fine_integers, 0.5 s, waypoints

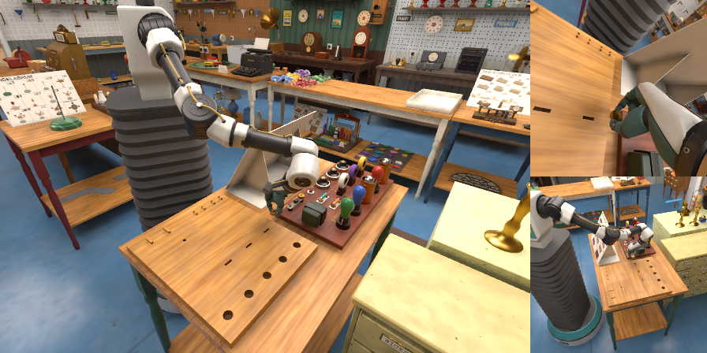R 249 -566 50, 0 0 -100, -19 98 0, 9, tips 15 31 124, 15 64 126, 7 45 63, -10 43 55, -22 42 51. Base. Camera -51 -1193 597, 34 79 -51, 92 -38 1
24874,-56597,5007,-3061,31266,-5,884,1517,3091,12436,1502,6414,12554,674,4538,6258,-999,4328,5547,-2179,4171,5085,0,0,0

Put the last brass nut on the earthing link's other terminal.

24851,-56589,5045,-3058,31274,-22,0,1613,4214,12069,1683,5205,12202,672,4541,6251,-1013,4359,5524,-2127,4128,5154,1366,866,1262
